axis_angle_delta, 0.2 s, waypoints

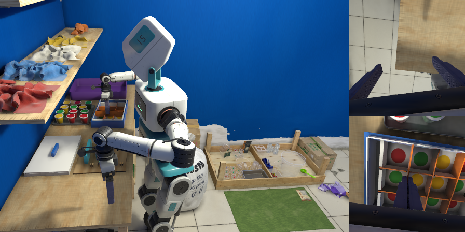R 249 -523 67, 0 0 -100, -30 -95 0, 2. L 379 350 162, 0 0 -100, 0 -100 0, 128. Base. Camera 462 1201 956, -35 -81 -47, -93 37 5

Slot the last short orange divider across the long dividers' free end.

right position: 0.0 0.1 -1.5; rotation: -0.18 -0.98 -0.09 0.1; gripper: 0.0
left position: 0.0 0.0 0.0
base: 0.0 0.0 0.0
